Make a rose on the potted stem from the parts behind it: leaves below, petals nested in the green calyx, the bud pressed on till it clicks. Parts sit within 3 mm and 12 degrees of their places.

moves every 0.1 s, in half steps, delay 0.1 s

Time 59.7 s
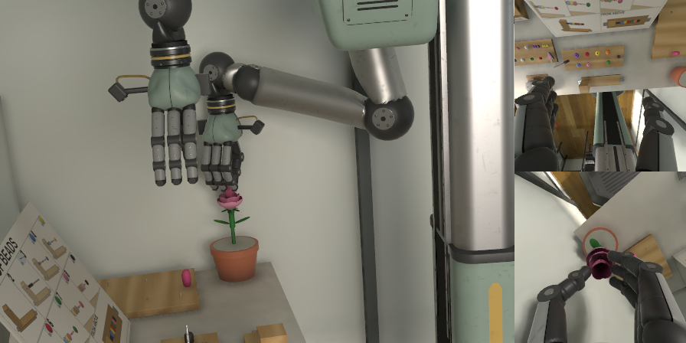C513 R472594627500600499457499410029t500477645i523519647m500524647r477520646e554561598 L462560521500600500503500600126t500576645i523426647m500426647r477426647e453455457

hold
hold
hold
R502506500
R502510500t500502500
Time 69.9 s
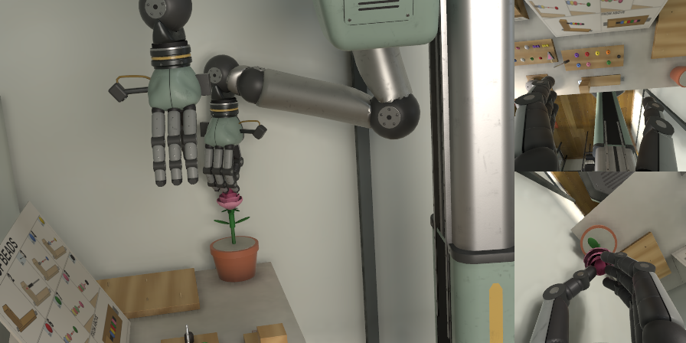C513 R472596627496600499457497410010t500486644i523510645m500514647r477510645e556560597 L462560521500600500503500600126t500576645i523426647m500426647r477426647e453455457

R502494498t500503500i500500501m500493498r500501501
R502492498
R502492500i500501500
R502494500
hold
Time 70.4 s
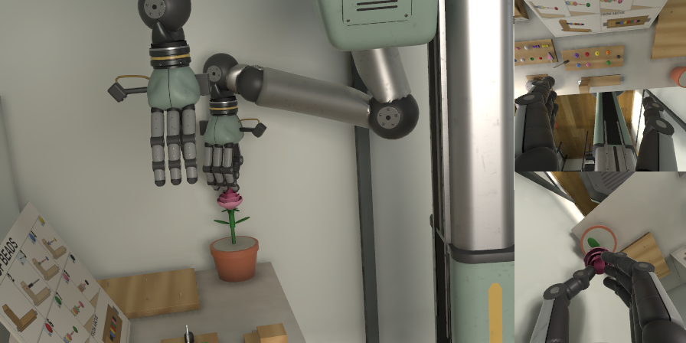C513 R472595627496600499457497410011t500484645i523510646m500513647r477511646e556561597 L462560521500600500503500600126t500576645i523426647m500426647r477426647e453455457

hold
hold
R502498500t500503499m500497499
R502494500t500501500m500499500
R502486498t500499500m500501500
R502478494i500501500r500501500
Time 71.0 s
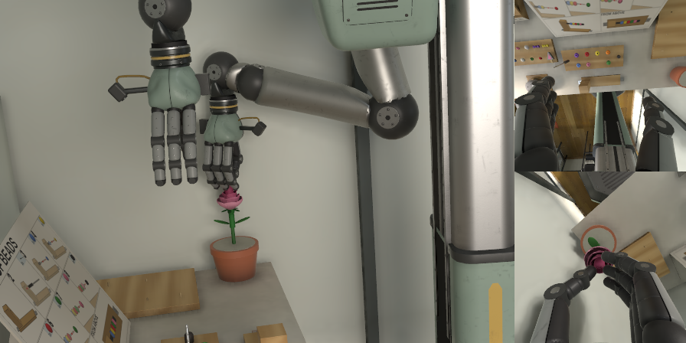C513 R471594627496600499457497410008t500485645i523511645m500511646r477511646e556561597 L462560521500600500503500600126t500576645i523426647m500426647r477426647e453455457

R499476480t500496500i500504500m500505500r500504500
R494480462t500494500i500508501m500507500r500508500
R492488439t500491500i500511501m500510500r500511500
R489496421t500489500i500513501m500511500r500512500
R489504417500500498500t500488499i500513500m500512500r500512500
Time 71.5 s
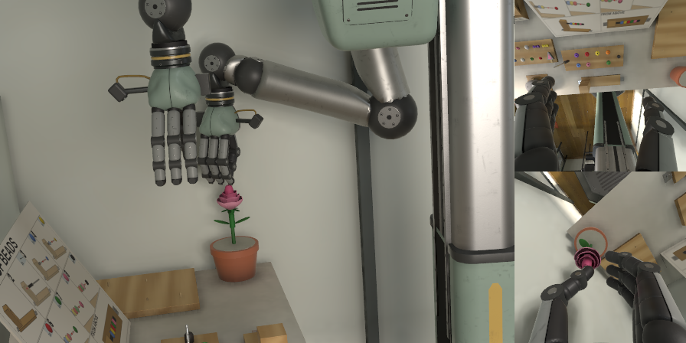C513 R470589618496600499457497410020t500480645i523518646m500518646r477518646e556561599 L462560521500600500503500600126t500576645i523426647m500426647r477426647e453455457

R489512419t500488499i500512500m500511500r500512500
R490518429500502496500t500492500i500507500m500508500
R492520439500500496500
R493518453500500498500
R496514466498500498500t500499500i500501500
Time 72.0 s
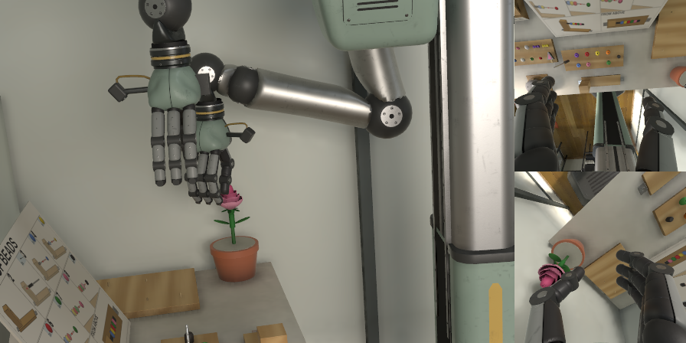C513 R466593597499600501457500410049t500466645i523532647m500533647r477533646e553562605 L462560521500600500503500600126t500576645i523426647m500426647r477426647e453455457

R499508478
R501504486
R500502494500500500500
hold
hold
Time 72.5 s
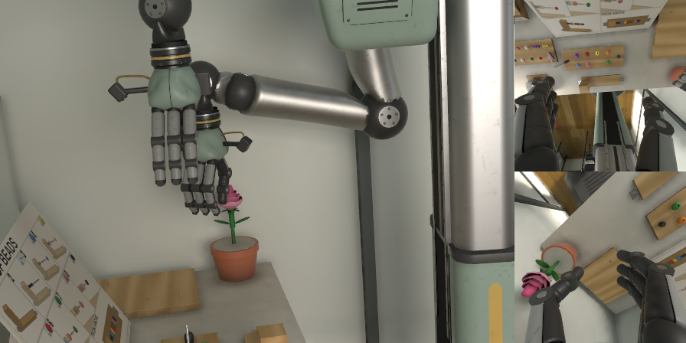C513 R466595592500600500457500410050t500466645i523533647m500533647r477533646e552562605 L462560521500600500503500600126t500576645i523426647m500426647r477426647e453455457

hold
hold
hold
hold
hold
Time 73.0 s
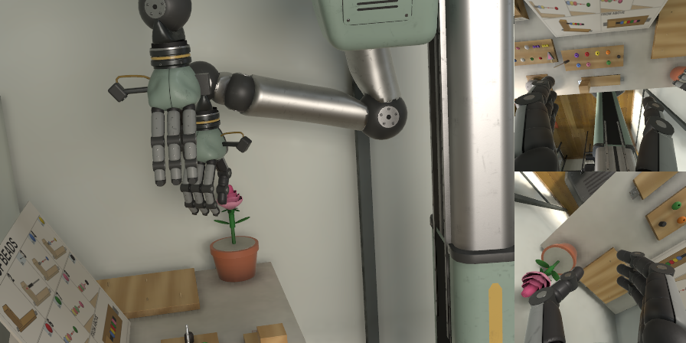C513 R466595592500600500457500410050t500466645i523533647m500533647r477533646e552562605 L462560521500600500503500600126t500576645i523426647m500426647r477426647e453455457

hold
hold
hold
hold
hold
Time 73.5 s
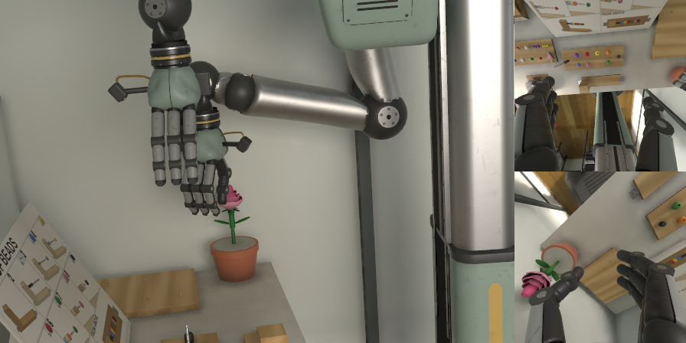C513 R466595592500600500457500410050t500466645i523533647m500533647r477533646e552562605 L462560521500600500503500600126t500576645i523426647m500426647r477426647e453455457

done
